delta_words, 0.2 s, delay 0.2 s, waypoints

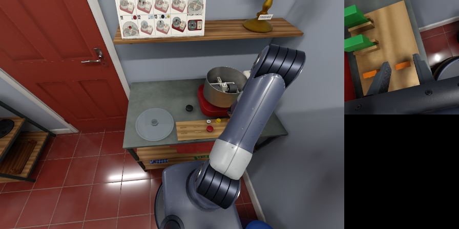R 435 729 404, 50 86 4, 8 0 -100, 42. Base. Camera 773, 0 82 57, 100 0 0

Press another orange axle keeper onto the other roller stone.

R down 4 ccw 1 close 26 B500499500
